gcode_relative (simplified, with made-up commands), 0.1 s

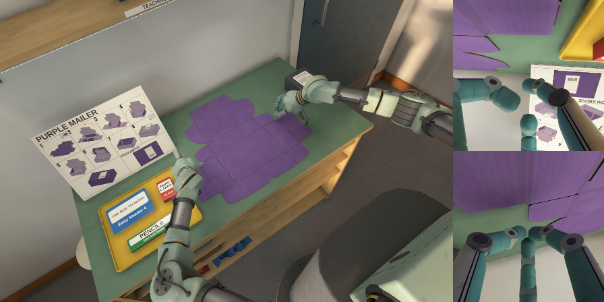R 726 -208 871, 59 22 -78, 39 77 51, 4, tips 0 -12 146, 8 4 146, -8 4 146. L 732 254 884, 79 -11 -61, -23 85 -46, 9, tips 0 0 147, 17 -9 108, -17 -9 108. Base. Camera 158 291 1670, 54 -21 -82, -53 -84 -13

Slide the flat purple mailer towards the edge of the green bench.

T1 G91 G1 X3.1 Y-1.9 Z-1.6 A-2.3 B-0.6 C0.1 S0.0
T1 M100 (thumb) 0.0 -2.2 1.5
T1 M100 (index) 4.3 2.6 2.3
T1 M100 (middle) -4.3 2.6 2.3
T2 G91 G1 X0.5 Y-4.3 Z-5.3 A0.6 B2.5 C0.5 S9.8
